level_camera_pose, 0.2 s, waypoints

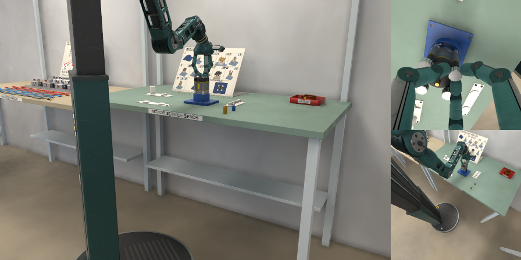R 40 164 1645, 0 100 0, -71 0 -70, 18, tips 0 -18 151, 14 8 151, -15 9 152. Base. Camera 1166, 0 26 96, 100 0 0
R510541661500600500429500430018t500500500i500500500m500500500 B500500500

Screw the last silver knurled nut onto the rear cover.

R510541661500600500414500448002t500510495i486492492m516491491 B499500500
